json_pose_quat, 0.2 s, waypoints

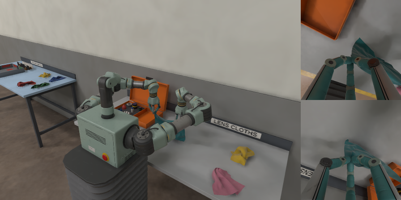R 578 -149 190, 11 0 -99, 3 100 0, 2, tips 0 -10 143, 9 5 142, -8 3 142. L 588 97 189, 11 0 -99, 84 -53 9, 0, tips 0 8 145, 4 -1 142, -5 -5 144. Base. Camera -569 -685 966, 74 52 -43, 58 -81 1
{"right": {"position": [0.578, -0.149, 0.190], "rotation": [0.055, 0.017, 0.998, -0.002], "gripper": 0.002, "thumb": [0.000, -0.010, 0.143], "index": [0.009, 0.005, 0.142], "middle": [-0.008, 0.003, 0.142]}, "left": {"position": [0.588, 0.097, 0.189], "rotation": [0.028, 0.874, 0.483, 0.046], "gripper": 0.000, "thumb": [0.000, 0.008, 0.145], "index": [0.004, -0.001, 0.142], "middle": [-0.005, -0.005, 0.144]}, "base": [0.000, 0.000, 0.000]}

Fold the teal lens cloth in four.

{"right": {"position": [0.540, -0.148, 0.162], "rotation": [0.018, 0.017, 1.000, -0.002], "gripper": 0.000, "thumb": [0.000, -0.002, 0.138], "index": [-0.003, -0.001, 0.134], "middle": [0.003, -0.002, 0.135]}, "left": {"position": [0.550, 0.099, 0.162], "rotation": [0.010, 0.875, 0.483, 0.015], "thumb": [0.000, -0.004, 0.138], "index": [-0.007, 0.004, 0.135], "middle": [0.009, 0.006, 0.133]}}
